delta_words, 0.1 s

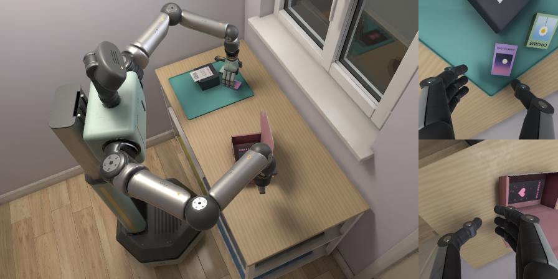R 115 1253 618, -2 98 20, -9 -20 98, 22, tips 0 -21 145, 23 19 146, 0 19 146, -23 19 147. L 30 1337 1283, 0 100 -2, 44 2 90, 80, tips 0 52 145, 23 -46 147, 0 -46 147, -23 -45 146. Base. Camera 2202, -6 83 55, 100 7 0

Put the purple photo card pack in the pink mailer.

R right 0 open 1t500501500i500500500m500500500r500500500 L left 3 down 2 away 37 cw 3 close 2t500497500i500499500m500499500r500498500 B500500500
